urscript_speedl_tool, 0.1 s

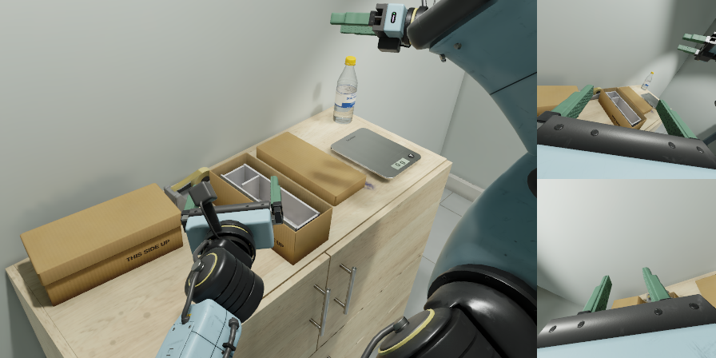R 148 306 884, -89 13 43, 44 51 74, 55. L -40 454 561, 0 11 99, 99 -15 1, 110. Camera 782, 1 61 79, 100 -2 0

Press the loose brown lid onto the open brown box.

speedl(in_tool([-0.019, 0.131, 0.110, -0.40, -0.05, 0.48]), a=5) # right
rq_move(127) # right
speedl(in_tool([0.000, 0.000, 0.000, 0.00, 0.00, 0.00]), a=5) # left
rq_move(0) # left
